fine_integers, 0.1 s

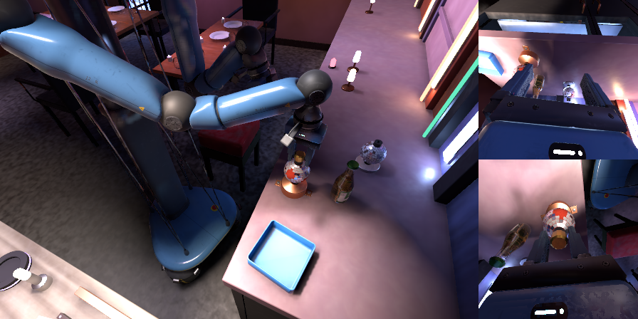R 570 128 154, 0 0 -100, -99 -15 0, 39. L 409 237 186, 41 2 -91, -6 100 0, 94. Base. Camera 733 -319 659, -44 50 -74, 79 61 -5
57009,12839,15351,-23811,20491,-49,3904,40883,23701,18636,-887,27185,140,9400,0,0,0

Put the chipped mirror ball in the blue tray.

57028,12843,15366,-23850,20435,-47,4,40887,23695,18636,-886,27185,140,9400,-8,-7,-1
